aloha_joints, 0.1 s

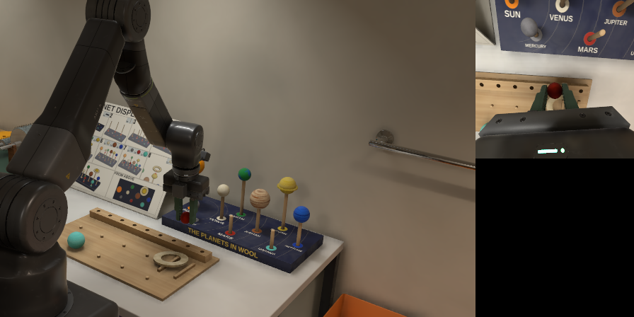R joints -11 52 86 0 37 3, 595 33 93, 8 1 -100, 13 -99 0, 29. Torso joints 534. Base. Camera -483 -713 731, 82 46 -34, 51 -86 7
[-0.185, 0.909, 1.500, -0.005, 0.651, 0.061, 0.26, 0.534, 0.000, 0.000, 0.000]

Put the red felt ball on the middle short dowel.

[-0.139, 0.925, 1.406, -0.014, 0.722, 0.178, 0.25, 0.534, 0.000, 0.000, 0.000]
